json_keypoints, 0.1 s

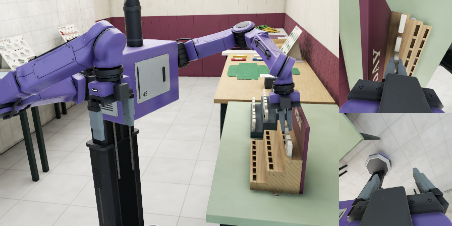R 328 -408 330, 0 0 -100, 0 -100 0, 94. L 577 155 182, 14 -1 -99, -91 -40 -12, 11. Base. Camera 908 -958 648, -56 75 -34, 81 58 -4
{"right": {"points": [327.6, -407.9, 450.1, 327.7, -350.9, 330.1, 327.7, -464.9, 330.1]}, "left": {"points": [560.1, 156.6, 300.8, 563.0, 148.9, 180.1, 591.0, 161.1, 183.9]}, "base": [0.0, 0.0, 0.000]}

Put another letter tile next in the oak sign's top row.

{"right": {"points": [327.5, -407.8, 450.1, 327.6, -350.8, 330.2, 327.6, -464.8, 330.1]}, "left": {"points": [558.1, 157.1, 295.8, 565.8, 151.5, 175.7, 584.0, 159.5, 178.2]}}
